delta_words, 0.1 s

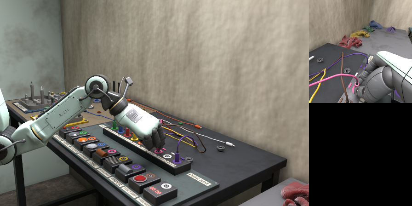R 15 408 974, 35 85 39, 72 3 -70, 0, tips 18 43 148, 22 68 150, 8 54 76, -13 52 68. Base. Camera 476, 1 27 96, 100 -2 0

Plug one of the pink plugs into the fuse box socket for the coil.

R right 1 up 1 away 1 tipnear 8 ccw 1 tipleft 5t500500500i500501500m500500501r500500500 B500500500
